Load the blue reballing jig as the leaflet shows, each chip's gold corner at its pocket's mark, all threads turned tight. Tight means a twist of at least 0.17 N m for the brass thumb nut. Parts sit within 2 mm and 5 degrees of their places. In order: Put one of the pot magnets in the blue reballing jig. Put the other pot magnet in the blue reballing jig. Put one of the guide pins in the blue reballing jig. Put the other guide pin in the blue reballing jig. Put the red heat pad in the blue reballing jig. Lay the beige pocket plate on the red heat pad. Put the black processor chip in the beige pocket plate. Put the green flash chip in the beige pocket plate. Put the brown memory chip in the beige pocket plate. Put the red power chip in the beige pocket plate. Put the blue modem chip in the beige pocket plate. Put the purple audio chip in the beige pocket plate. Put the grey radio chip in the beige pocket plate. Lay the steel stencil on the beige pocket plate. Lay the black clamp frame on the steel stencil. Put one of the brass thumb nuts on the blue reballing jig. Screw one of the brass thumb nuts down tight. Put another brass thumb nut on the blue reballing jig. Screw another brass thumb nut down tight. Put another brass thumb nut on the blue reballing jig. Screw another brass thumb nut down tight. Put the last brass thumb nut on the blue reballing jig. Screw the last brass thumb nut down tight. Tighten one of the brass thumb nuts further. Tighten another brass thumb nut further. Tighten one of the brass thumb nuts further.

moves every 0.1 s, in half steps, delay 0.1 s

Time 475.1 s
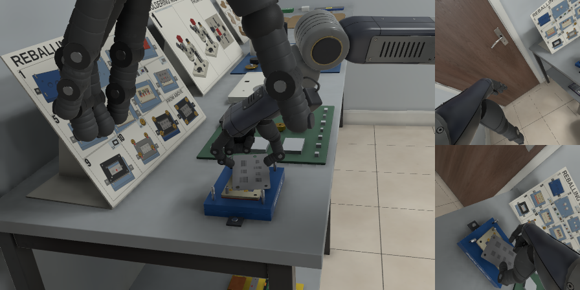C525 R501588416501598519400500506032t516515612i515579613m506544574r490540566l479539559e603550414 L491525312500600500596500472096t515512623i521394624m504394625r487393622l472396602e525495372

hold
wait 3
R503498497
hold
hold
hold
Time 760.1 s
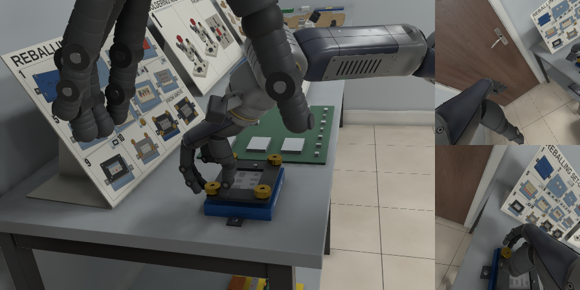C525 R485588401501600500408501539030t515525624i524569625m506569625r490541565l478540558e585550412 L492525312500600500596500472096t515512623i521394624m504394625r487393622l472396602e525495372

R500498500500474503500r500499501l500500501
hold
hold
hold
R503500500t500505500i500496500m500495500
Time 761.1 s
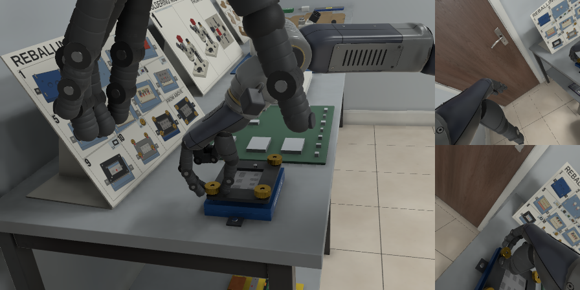C525 R486588401500600500402500521020t514529625i524563625m506564626r490540566l478540559e587550413 L491525312500600500596500472096t515512623i521394624m504394625r487393622l472396602e525495372

R500502500500514500500i500496500m500501499
R500502500500524500500i500496500
R501502499500538500500t503519495i499494498m500493498r500500499l501500499
R501502499500546500500t506535486i497487495m499485494r500500497l501500498
R500500500501532501500t508545476i496481491m499480490
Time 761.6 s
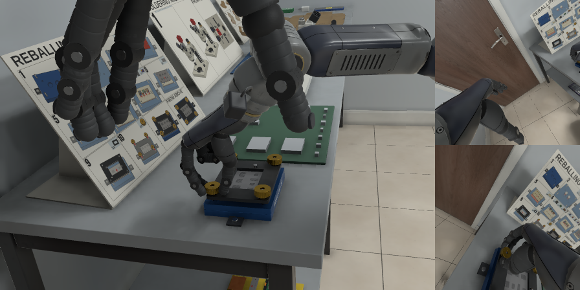C525 R485588401500600500411500546016t514531624i524560625m506564625r490540565l479540558e584550412 L491525312500600500596500472096t515512623i521394624m504394625r487393622l472396602e525495372

R500500503501514501500t507542477i496481491r500500497l501500497
Rt505540479i497481492m500479490r500500497
Rm499479490l500500498
R502498504500502500500t505540478r500500497l500500498
R503500503500512500500
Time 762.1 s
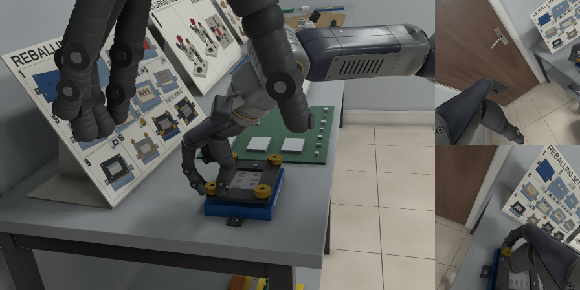C525 R485588400500600500414500551012t515534624i524557624m504564625r490540561l479540555e583550411 L491525312500600500596500472096t515512623i521394624m504394625r487393622l472396602e525495372

R502500507500522500500i497484493r500501497l500501498
R503500511500518500500t505539479i497490495m502477488l500501498
R503498511
Ri497493497r500501498l500501498
hold
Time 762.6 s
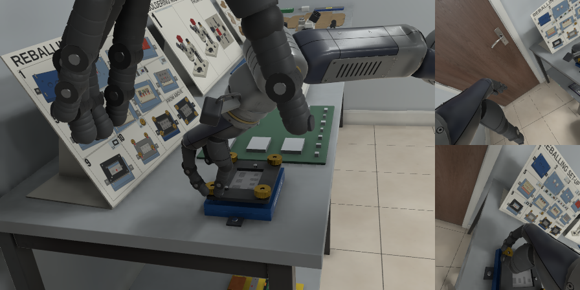C525 R485588400499600499419500559010t513534624i522552622m512565625r490541558l478541552e581549411 L491525312500600500596500472096t515512623i521394624m504394625r487393622l472396602e525495372

R506500511501504499500
R506500514501514499500t508539479m493475487r499501499
R506500514501520499500
R508500515501516499500t509538479m493473486r499502499
Ri499495497
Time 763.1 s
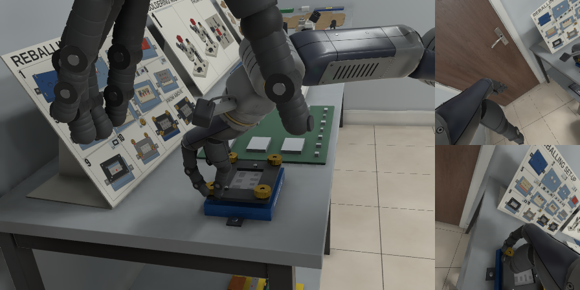C525 R485588400500600500424500565009t512535623i522551622m507566626r490542556l478541551e579549410 L491525312500600500596500472096t515512623i521394624m504394625r487393622l472396602e525495372

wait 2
Rt504521492i500497499m497485494
Rt499500500i500499500m500499500
Rt500498500i500501500m500501500
Rt500497500i500503500m501502500
Rt500497499i499504500m500503499
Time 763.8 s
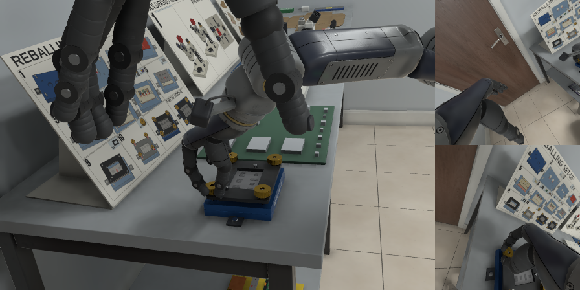C525 R485588400500600500425500566014t512532624i523553622m509569626r489543556l478542551e579549410 L491525312500600500596500472096t515512623i521394624m504394625r487393622l472396602e525495372

Rt501491500i500511502m499507500r500499502l500499501
Rt502492501i500516503m498506500r500499503l501497503
Ri501519503m498501500r500498506l501498505
Rt502498501i500515502m499496500r500499504
Rt501500500i500504501r501497504
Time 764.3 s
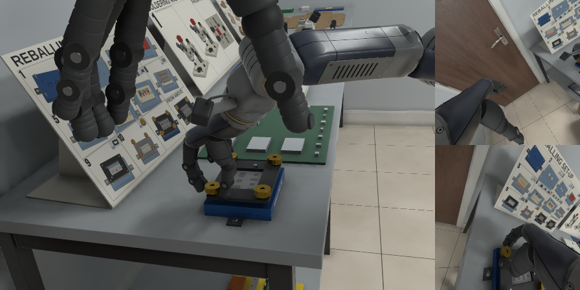C525 R486588402500600500426500567033t514524624i523570625m507574626r490541560l479539555e579549410 L491525312500600500596500472096t515512623i521394624m504394625r487393622l472396602e525495372

Ri500497500r501498504l500500502
hold
Rm499499500r500500502l500500502
Rt501500500r499501501
Rr499501501l501500502
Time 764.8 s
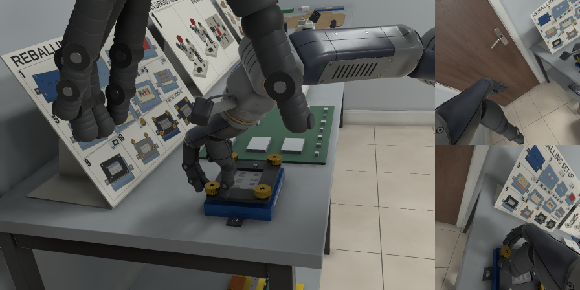C525 R486588402500600500426500567030t515524624i523570625m506569626r490540565l478539558e579549410 L491525312500600500596500472096t515512623i521394624m504394625r487393622l472396602e525495372

Rt501490500i500509500m500509499
Rt501487500i500510500m500510499r500500501
Rt501486500m500509500
Rt500495500
Rt499501500
hold
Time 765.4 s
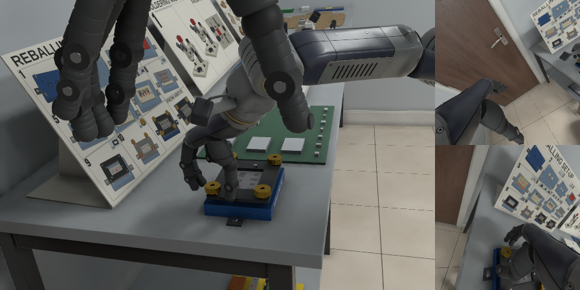C525 R486588401500600500426500567053t516512624i523579625m506580625r490540566l479539559e579549410 L491525312500600500596500472096t515512623i521394624m504394625r487393622l472396602e525495372

R503490500
R503478500
R503460503
R506440511
R518434536
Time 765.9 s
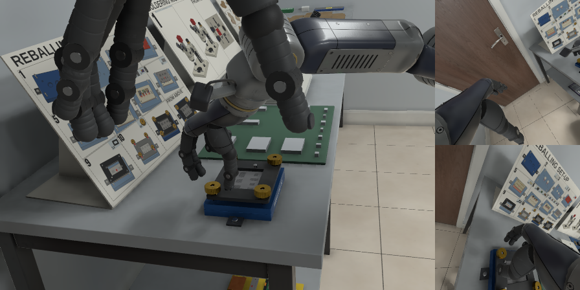C525 R486580402500600500426500567051t515514624i523580625m506580626r490540566l479539559e579549410 L491525312500600500596500472096t515512623i521394624m504394625r487393622l472396602e525495372

R533442567
R544452588
R550458596
R550462596
R547466593
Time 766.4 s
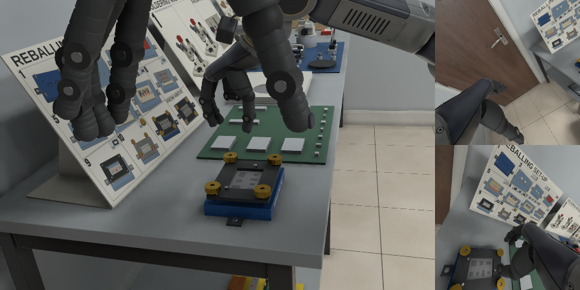C525 R497567425500600500426500567051t515514624i523580625m506580626r490540566l479539559e588550413 L491525312500600500596500472096t515512623i521394624m504394625r487393622l472396602e525495372

R539472578
R529478557
R520486535
R509494514
hold
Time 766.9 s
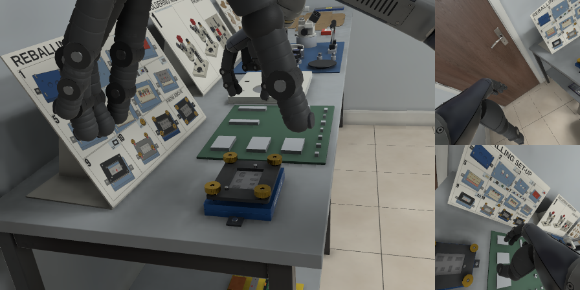C525 R504562439500600500426500567051t515514624i523580625m506580626r490540566l479539559e591550413 L491525312500600500596500472096t515512623i521394624m504394625r487393622l472396602e525495372

hold
hold
R501498499
R500498497
hold
hold
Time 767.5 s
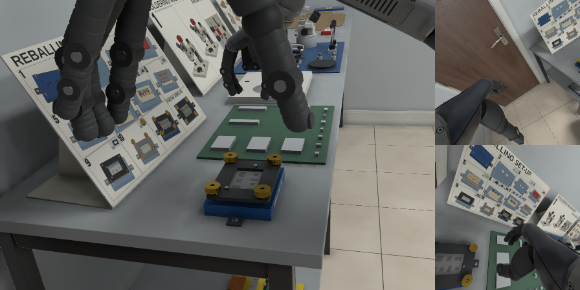C525 R504562439500600500426500567051t515514624i523580625m506580626r490540566l479539559e591550413 L491525312500600500596500472096t515512623i521394624m504394625r487393622l472396602e525495372

hold
hold
hold
hold
hold
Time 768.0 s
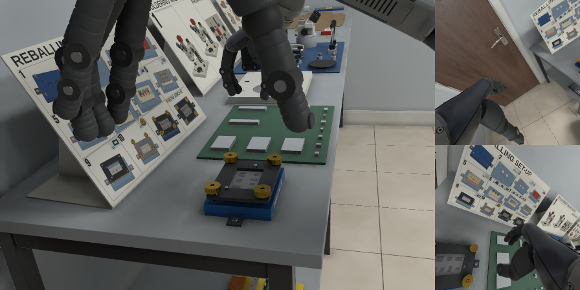C525 R504562439500600500426500567051t515514624i523580625m506580626r490540566l479539559e591550413 L491525312500600500596500472096t515512623i521394624m504394625r487393622l472396602e525495372

hold
hold
hold
hold
hold
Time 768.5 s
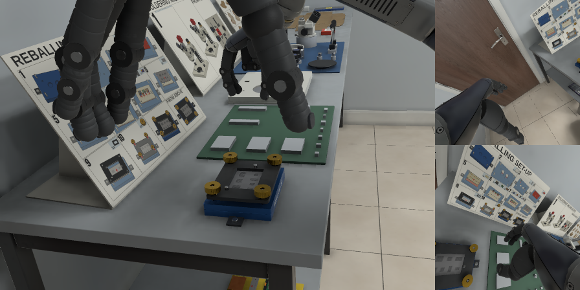C525 R504562439500600500426500567051t515514624i523580625m506580626r490540566l479539559e591550413 L491525312500600500596500472096t515512623i521394624m504394625r487393622l472396602e525495372

done
